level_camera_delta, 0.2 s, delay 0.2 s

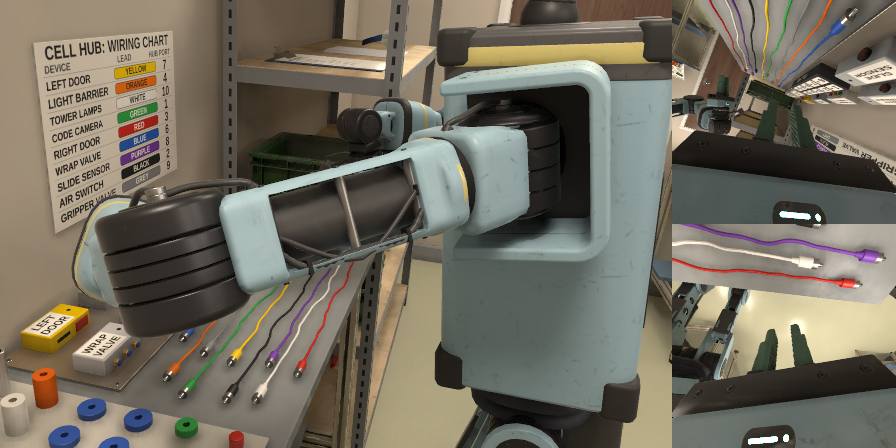R 117 446 1183, 26 97 -1, -12 4 99, 20. L -184 406 845, 20 47 86, -98 17 14, 20. Base. Camera 546, 2 36 93, 100 -6 0

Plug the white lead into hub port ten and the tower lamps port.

R487507485501489498500 L508500507501463467500 B500500500
